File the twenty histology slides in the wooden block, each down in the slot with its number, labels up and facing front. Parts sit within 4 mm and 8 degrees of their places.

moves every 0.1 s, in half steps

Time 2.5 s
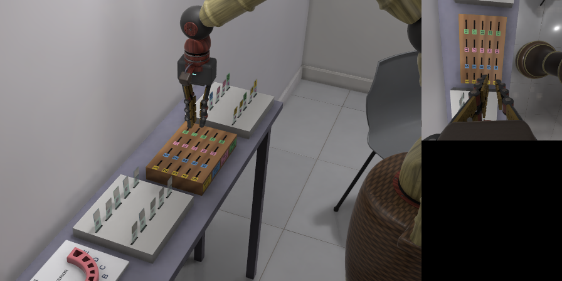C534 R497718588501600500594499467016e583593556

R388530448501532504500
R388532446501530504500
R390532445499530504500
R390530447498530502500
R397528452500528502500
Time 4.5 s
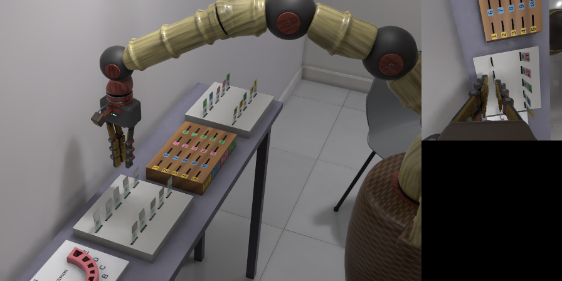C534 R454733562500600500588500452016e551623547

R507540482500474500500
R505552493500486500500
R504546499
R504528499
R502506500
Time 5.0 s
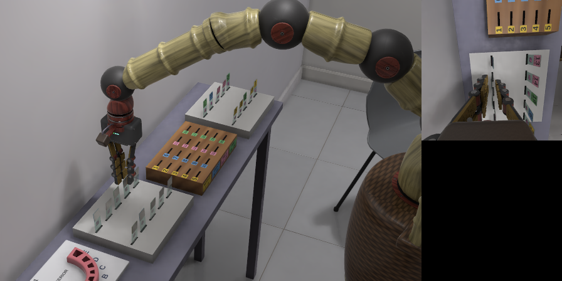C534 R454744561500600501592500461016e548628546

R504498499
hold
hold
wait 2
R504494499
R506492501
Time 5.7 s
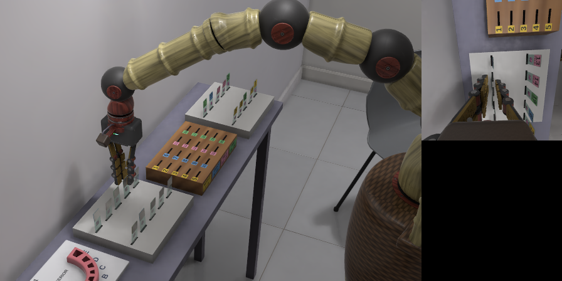C534 R454744561500600501592500460016e548628546

R506492501
hold
hold
R504496499498500500484
hold
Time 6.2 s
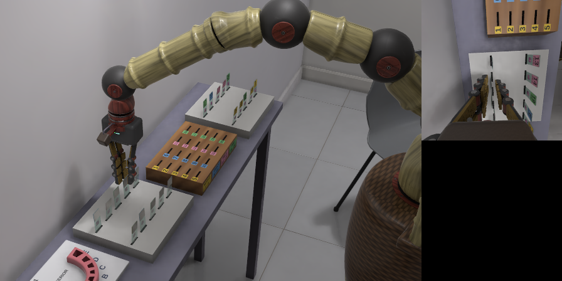C534 R454744561500600500592500460016e548627546

hold
hold
hold
hold
hold
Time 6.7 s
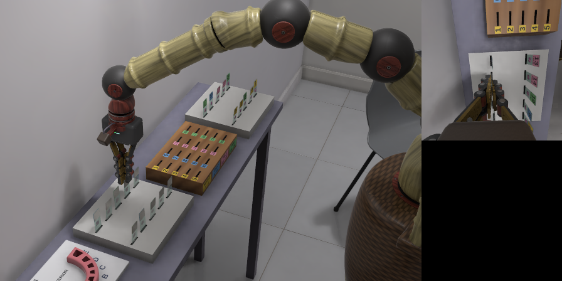C534 R455744561500600500592500460000e548627546

hold
hold
hold
hold
R504488499
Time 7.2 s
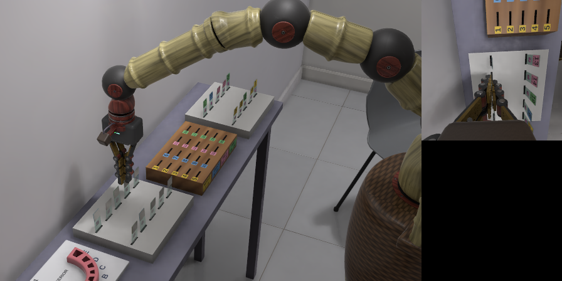C534 R455744561500600500592500460000e548627546

R504480499
R502456502
R504432501
R504412501500498500500
R506406501500496500500
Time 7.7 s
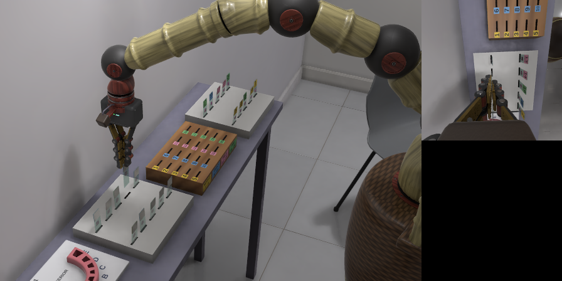C534 R455728561500600500592500462000e552621546

R510418508500484500500
R517438517500466500500
R525462526500448498500
R532480531500434498500
R537494534500426500500
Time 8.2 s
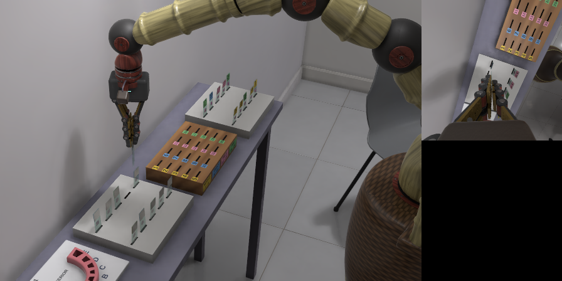C534 R459717566500600500600500498000e558612548

R539496533500424500500
R537496536502422500500
R537496536502422500500
R537496534500422498500
R537496536500424498500
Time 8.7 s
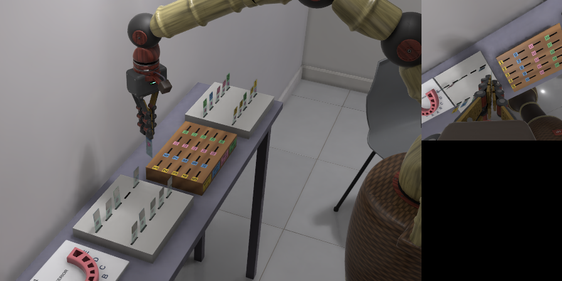C534 R470717576500600500571500570000e564607552

R537496536500424500500
R537496536500422500500
R537494534500422500500
R539496533502422498500
R537496536502422500500
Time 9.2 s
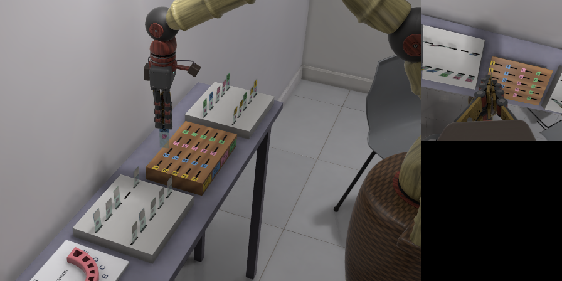C534 R479717586500600500506500600000e570603556

R537498534500422500500
R535496536500422500500
R537496536500422498500
R537496536502424498500
R537498534502424500500
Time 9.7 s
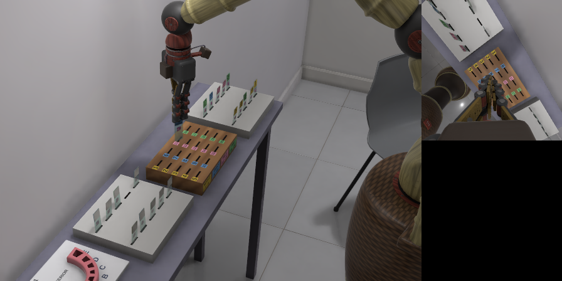C534 R488717595500600500438500578000e575600559

R537506532500426500500
R532514531500432500500
R527534523500448500500
R517548515500466500500
R509554506500482500500
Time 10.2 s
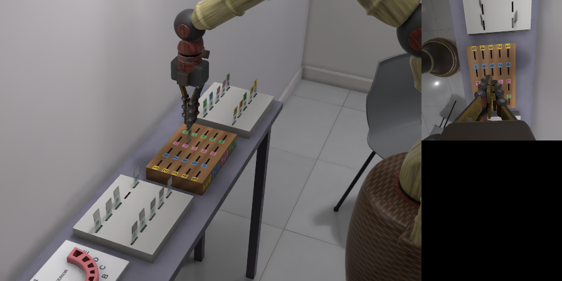C534 R495726602500600500408500540000e576601563

R504546501
R504532499
R504516499
R504504499
hold
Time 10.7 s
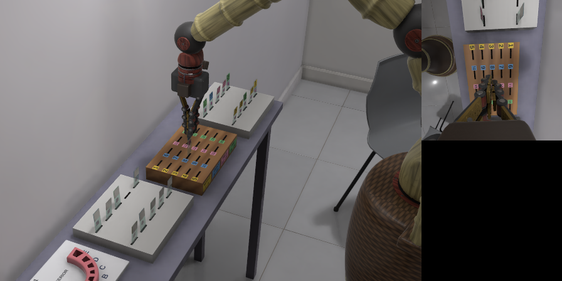C534 R495733602500600500408500539000e574604565

hold
hold
R500498502
R500502502
R500506502
R502508500
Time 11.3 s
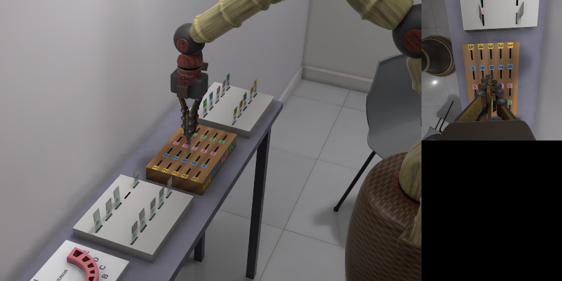C534 R494735602500600500408500539000e573605565

R504508499
R504506499
R504506499
R502506500
R502508500
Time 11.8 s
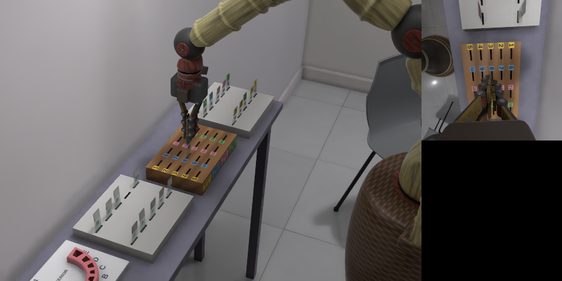C534 R494738602500600500408500539000e572607565

R502508502
R504506501
R504506499
R504506499
R502506500
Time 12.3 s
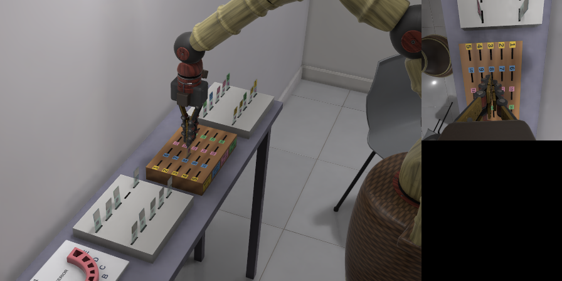C534 R494741602500600500408500539000e571608566

R502506500
R504508499
R504506499
R504504499
hold
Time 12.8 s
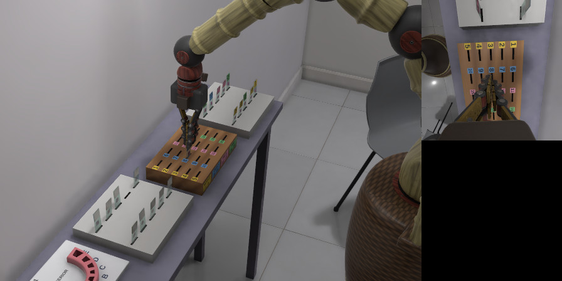C534 R494743602500600500408500539000e570609566

hold
R502498502
hold
R504498499500500500510
R504498499
hold
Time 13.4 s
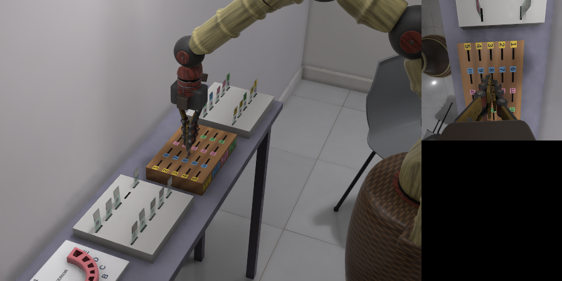C534 R494743602500600500408500539000e570609566

hold
hold
hold
hold
R502488500
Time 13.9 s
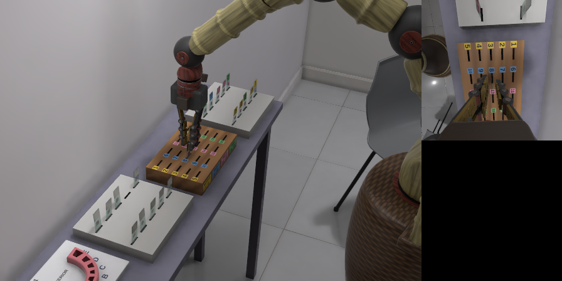C534 R494743602500600500408500539016e570609566

R502480500
R501464496
R502450489
R494452467
R485472440
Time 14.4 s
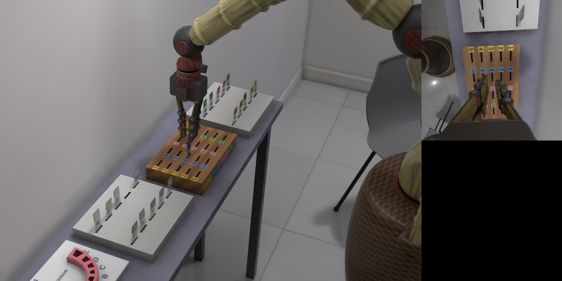C534 R493734599499600500408499539016e573605563

R478490417
R474496403
R474498397
R474500397
R479508410
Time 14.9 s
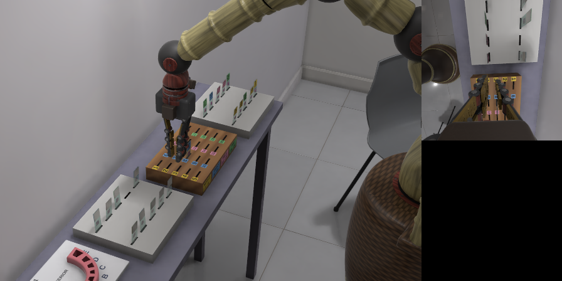C534 R486734573500600500408500539016e569604551

R485514430
R492514457
R496508480
R501502494
hold
